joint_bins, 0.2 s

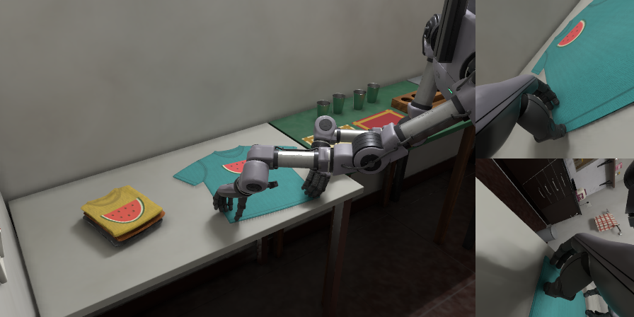R joints 4 -8 88 -140 81 61, 440 11 817, 43 21 -88, -30 95 8, 35, tips 14 21 125, 23 71 125, 5 72 125, -13 72 122, -33 72 109. L joints 45 -5 42 25 -58 -62, 692 150 817, 14 7 -99, -59 81 -3, 37, tips 15 -20 125, 23 -73 125, 5 -72 125, -13 -72 122, -33 -72 109. Torso joints 478. Base. Camera 539 1263 1703, 10 -85 -52, -99 -11 -2

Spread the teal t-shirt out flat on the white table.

128 128 128 128 128 128 70 128 129 128 128 125 128 128 126 128 128 126 128 129 125 128 128 128 128 128 128 128 79 128 127 128 128 129 128 128 130 128 128 130 128 129 131 128 128 128 128 128
